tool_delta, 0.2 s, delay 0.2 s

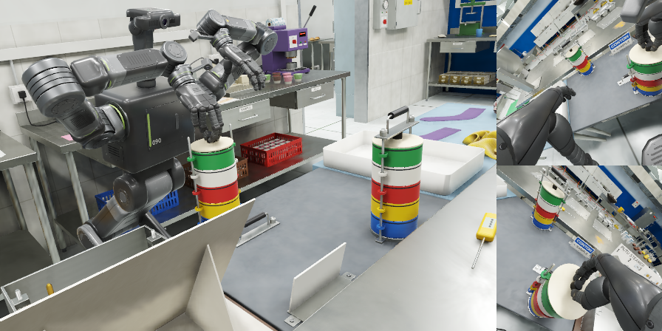R -123 274 989, 2 100 -1, 68 -2 -74, 14, tips 15 33 124, 23 63 125, 6 62 125, -10 43 56, -22 42 51. L -47 205 1267, 0 100 0, -79 0 61, 96, tips 15 26 115, 21 -119 116, 4 -120 117, -13 -120 113, -29 -117 92. Base. Camera 542, -3 34 94, 100 9 0

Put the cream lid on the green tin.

R500500505500500500486t501516494i499491497m499491496r500500500l501499500 L500500500t500500500i500499499m500500499r500500500 B500500500
